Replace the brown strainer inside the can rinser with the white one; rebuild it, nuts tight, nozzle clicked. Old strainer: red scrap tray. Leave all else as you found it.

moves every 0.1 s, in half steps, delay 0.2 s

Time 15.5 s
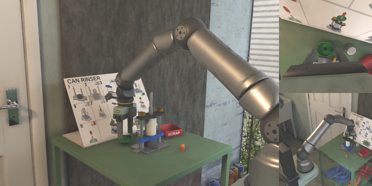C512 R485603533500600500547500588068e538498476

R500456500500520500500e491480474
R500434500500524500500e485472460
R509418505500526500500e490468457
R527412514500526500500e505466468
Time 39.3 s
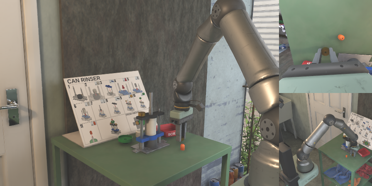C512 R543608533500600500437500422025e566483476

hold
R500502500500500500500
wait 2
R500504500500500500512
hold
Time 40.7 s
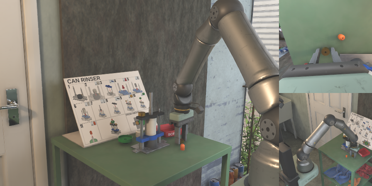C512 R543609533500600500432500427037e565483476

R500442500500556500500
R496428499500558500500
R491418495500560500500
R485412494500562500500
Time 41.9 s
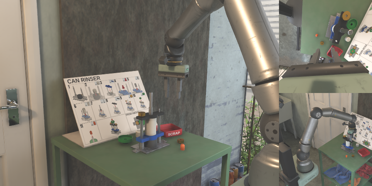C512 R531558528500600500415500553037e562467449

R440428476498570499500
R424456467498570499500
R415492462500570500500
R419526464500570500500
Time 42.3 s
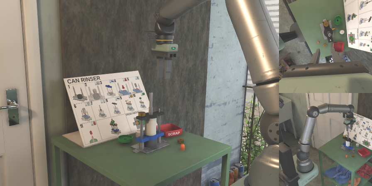C512 R518538522500600500460500592037e558466442

R437558473500570500500
R463582485500568500500
R485594494500566500500
R494596498499566502500
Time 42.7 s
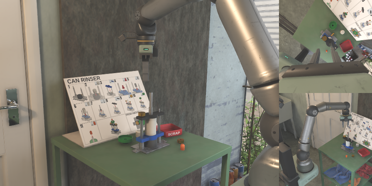C512 R504544516500600500506500600037e551468441

R499586502502564501500
R500572500502562501500
R500556500500560500500
R500542500500554500500
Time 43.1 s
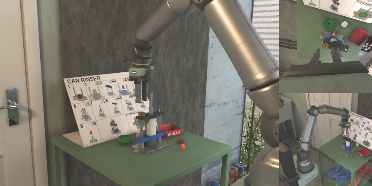C512 R502564515500600500554500584037e544472442

R500530500500542500500
R502518499500528500500e478510491
R500510500500516500500e482508491
R498504499
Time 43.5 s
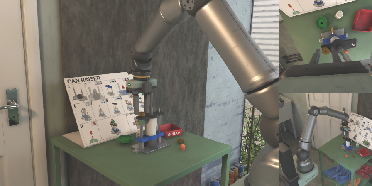C512 R502574515500600500583500556037e538476443

hold
hold
hold
R500500500500500500463
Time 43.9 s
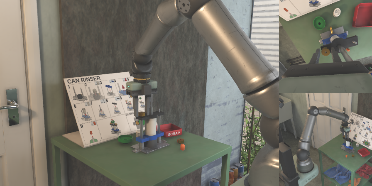C512 R502576515500600500587500550037e536477442

hold
hold
hold
R498500499500476500500e495502494
R498500499500432500500
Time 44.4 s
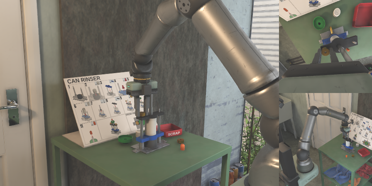C512 R502576515500600500587500550027e536477442

R498500499500402500500
R500500500500392500500
R500500500500390500500
R500500500500392500500
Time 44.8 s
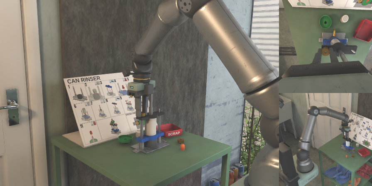C512 R502576515500600500557500582026e537476443

R500500500500392500500
R500500500500392500500
R500500500500392500500
R500500500500392500500
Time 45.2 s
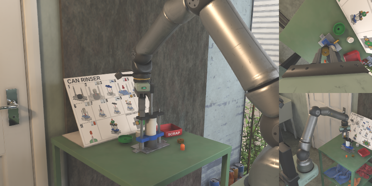C512 R502576515500600500478500597025e543474446

R500500500500392500500
R500500500500392500500
R500500500500392500500
R500500500500392500500
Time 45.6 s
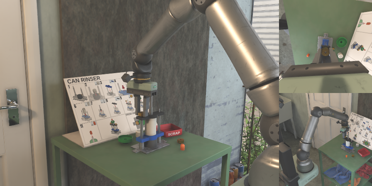C512 R502575515500600500413500549025e548473450

R500500500500392500500
R498500499500392500500
R498500499500392500500
R498500501500392500500
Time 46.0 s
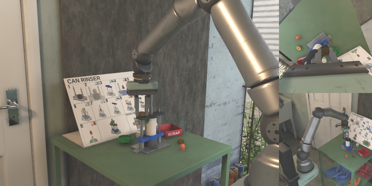C512 R502575515500600500405500469025e552473453

R498500499500392500500
R498500499500392500500
R498500499500390500500
R498500499500392500500
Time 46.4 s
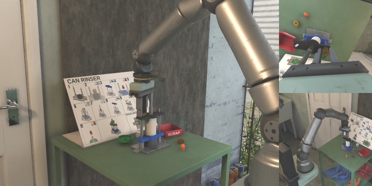C512 R502575515500600500459500409025e556473457

R498500499500392500500
R498500499500392500500
R498500499500392500500
R498500499500392500500
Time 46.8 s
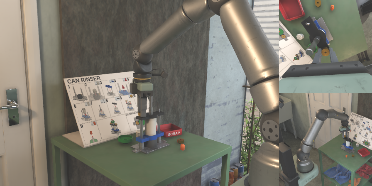C512 R502575515500600500540500408025e560474461

R498500499500392500500
R498500499500392500500
R499500498500392500500
R499500498500392500500
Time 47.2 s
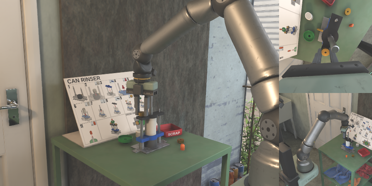C512 R502575515500600500595500468025e565475465

R499500498500392500500
R499500498500392500500e528516531
R501500498500416500500
R500500500500462500500
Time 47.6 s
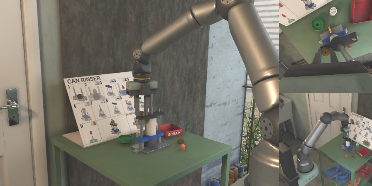C512 R502575515500600500582500557025e571478472

R500500500500492500500
hold
hold
R500500500500500500511
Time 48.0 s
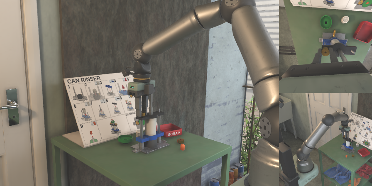C512 R502575515500600500563500578025e572479473

hold
hold
R500500500
R500500500500526500500
R500500500500568500500
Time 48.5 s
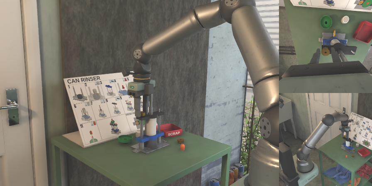C512 R502575515500600500563500578036e573479473

R500500500500598500500
R500500500500606500500
R500498500500608500500
R500500500500608500500
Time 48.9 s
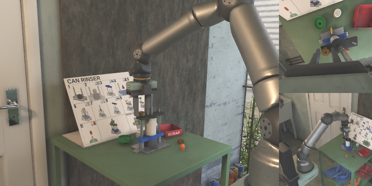C512 R502575515500600500591500542036e570477470

R500500500500608500500
R500500500500608500500
R500500500500608500500
R500500500500608500500
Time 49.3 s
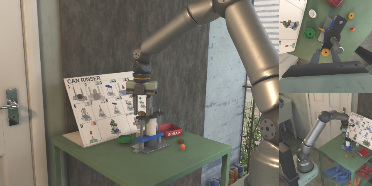C512 R502575515500600500592500462036e565475466

R500500500500608500500
R500500500500608500500
R500500500500608500500
R500500500500608500500
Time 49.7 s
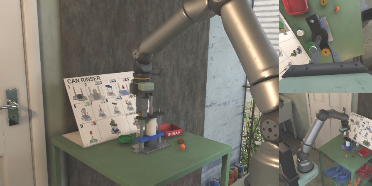C512 R502575515500600500534500406036e560474461

R500500500500608500500
R500500500500608500500
R500500500500608500500
R500500500500608500500
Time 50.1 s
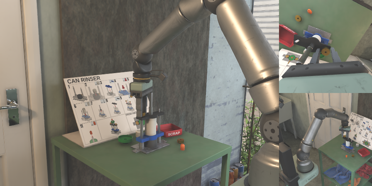C512 R502575515500600500444500417036e555473456

R500500500500608500500
R500500500500608500500
R500500500500608500500e486502490
R500500500500608500500
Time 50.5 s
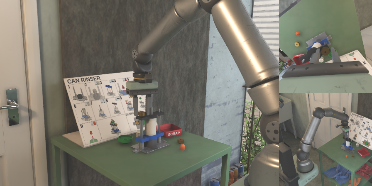C512 R502575515500600500401500486036e551473453

R500500500500608500500
R500500500500608500500
R500500500500608500500
R500500500500608500500
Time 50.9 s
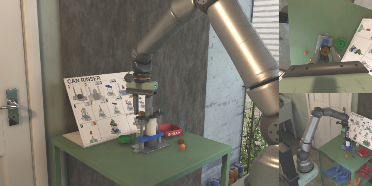C512 R502575515500600500423500563036e547474450

R500500500500608500500
R500500500500608500500
R500500500500608500500
R500500500500608500500
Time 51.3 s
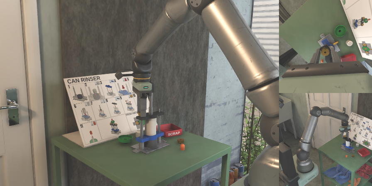C512 R502575515500600500485500599036e543474447

R500500500500606500500
R500502500500606500500
R500502500500582500500e468512476
R500500500500538500500
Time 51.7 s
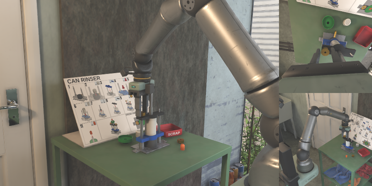C512 R502575515500600500570500571036e537476442

hold
R502498501500500500500
hold
R500500500500500500464
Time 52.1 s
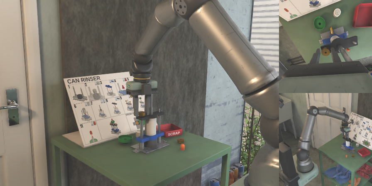C512 R502575515500600500587500550036e534478440

hold
hold
hold
R500500500501476498500
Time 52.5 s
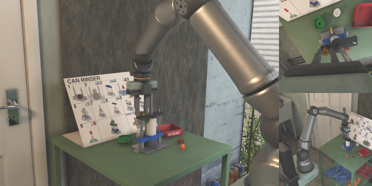C512 R502575515500600500587501550027e534477440

R500500500500432500500
R500500500502402501500
R500500500502392501500
R500500500500392500500
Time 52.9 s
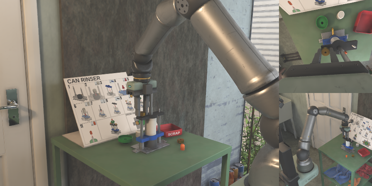C512 R502575515500600500572500569027e536477442

R502500501500392500500
R501500502500392500500
R501500502500392500500
R501498502500392500500
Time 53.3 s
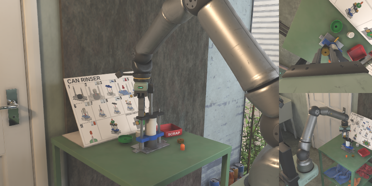C512 R502575515500600500498500600027e541475445

R501498502500392500500
R501498502500392500500
R501498502500392500500
R501498502500392500500
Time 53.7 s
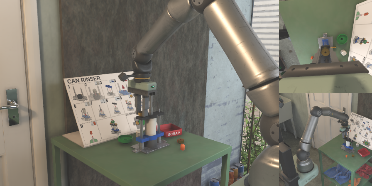C512 R502575515500600500424500566027e546473449

R499498504500394500500
R499498504500392500500
R499498504500392500500
R499498504500392500500
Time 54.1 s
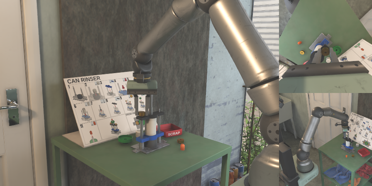C512 R502575515500600500401500489027e550473452

R499498504500392500500
R499496504500392500500
R499496504500392500500
R498496501499392502500
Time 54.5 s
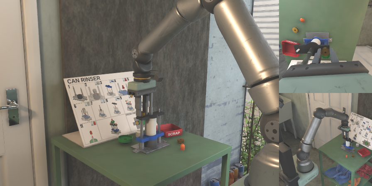C512 R502575515500600500442500419027e555473456

R498496501499392502500
R498496501500392500500
R498496501500392500500
R498496501499392502500
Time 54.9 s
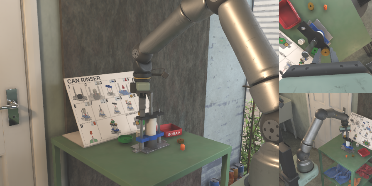C512 R502575515500600500531500405027e560473460

R498496501499392502500
R498496501500392500500
R498496499500392500500
R500496500500392500500
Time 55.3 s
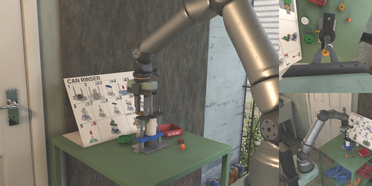C512 R502575515500600500586500449027e563474464

R500496500500392500500
R500494500500392500500
R500494500500392500500
R500494500500418500500e526514526
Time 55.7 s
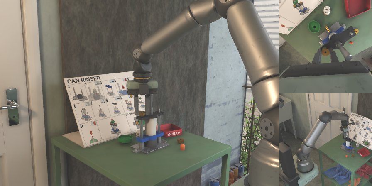C512 R502575515500600500595500530027e568476468

R500494500500462500500
hold
hold
R500494500500500500510
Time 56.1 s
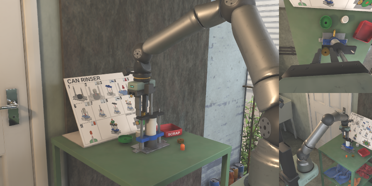C512 R502575515500600500563500578027e572478473

R500494500500500500509
hold
R502502501
R502504501498506499500
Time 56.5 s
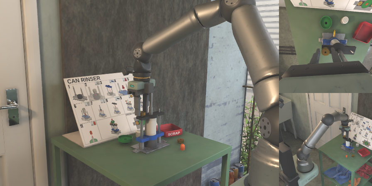C512 R501574515500600501563500578036e572478472

R500502500498526499500
R501500498500552500500
R501500498500578500500
R500500500500598500500
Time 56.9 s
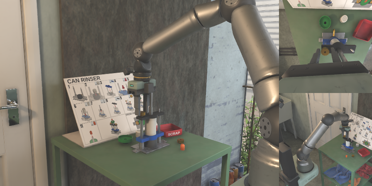C512 R502574516500600500570500572036e572478472

R498502499500606500500
R500500500500608500500
R502500501500608500500
R500500500500608500500
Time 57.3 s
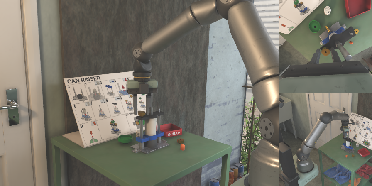C512 R502574515500600500600500500036e566475467

R500500500501608498500
R500500500501608498500
R500500500500608500500
R500500500500608500500
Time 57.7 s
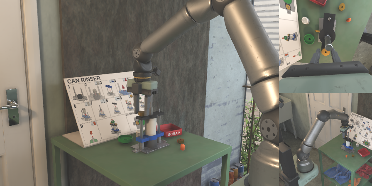C512 R502574515500600500567500426036e562474462

R500500500500608500500
R500500500500608500500
R500500500500608500500
R500502500500608500500
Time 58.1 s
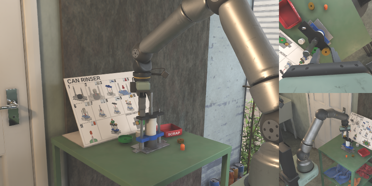C512 R502575515500600500501500400036e558473459

R500502500500608500500
R500500500500608500500
R500500500500608500500
R501500498500608500500
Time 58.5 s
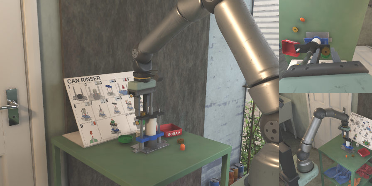C512 R502575515500600500426500432036e554473455

R501502498500608500500
R500502500500604500500
R499500502500586500500
R500500500500564500500
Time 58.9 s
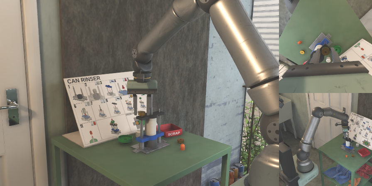C512 R502575515500600500402500519036e549473451

R500500500500536500500
R500500500
hold
hold
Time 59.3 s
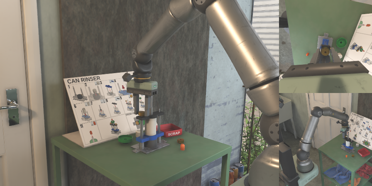C512 R502575515500600500417500556036e547473450

R500500500500500500464
hold
hold
hold
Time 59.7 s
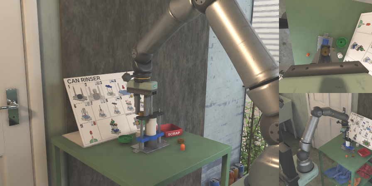C512 R502575515500600500417500556027e547473450

R500500500500482500500
R500500500500448500500
R500498500500420500500
R500498500500402500500
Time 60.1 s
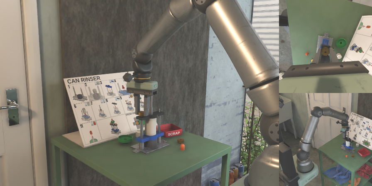C512 R502575515500600500412500547027e547473450

R500498500500394500500
R500498500500392500500
R500498500500392500500
R500498500500392500500
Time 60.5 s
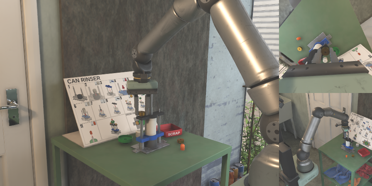C512 R502575515500600500404500473027e551473453

R500496500500392500500
R502496501500392500500
R502496501500392500500
R502496501500392500500
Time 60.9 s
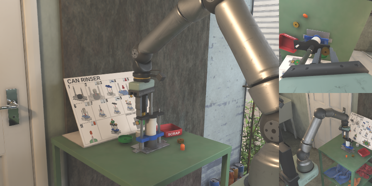C512 R502575515500600500464500407027e556473457

R502496501500392500500
R501496502500392500500
R501494502500392500500
R501494502500392500500
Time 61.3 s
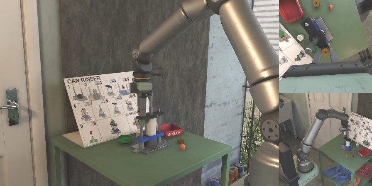C512 R502575515500600500536500407027e560473460

R501494502500400500500
R501494502500410500500
R501494502500436500500
R501494502500470500500
